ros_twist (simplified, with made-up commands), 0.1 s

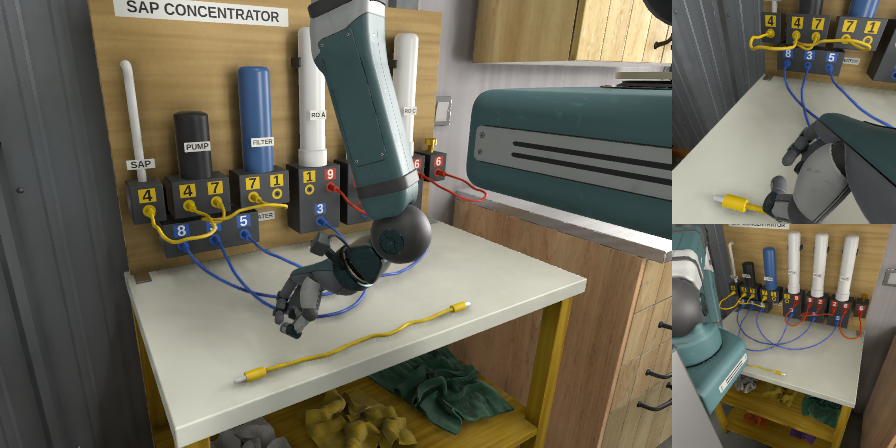R 395 260 49, 2 59 -80, 99 -13 -8, 8, tips 18 31 107, 18 64 108, 7 44 74. Camera -136 478 404, 82 -48 -32, -51 -86 1

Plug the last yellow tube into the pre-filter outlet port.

twist: {linear: {x: -0.053, y: 0.036, z: -0.033}, angular: {x: -0.12, y: -0.27, z: 0.28}}
gripper: {position: 0.008}
thumb: {thumb_x: 0.000, thumb_y: 0.000, thumb_z: 0.000}
index: {index_x: 0.000, index_y: 0.000, index_z: 0.000}
middle: {middle_x: 0.000, middle_y: 0.000, middle_z: 0.000}
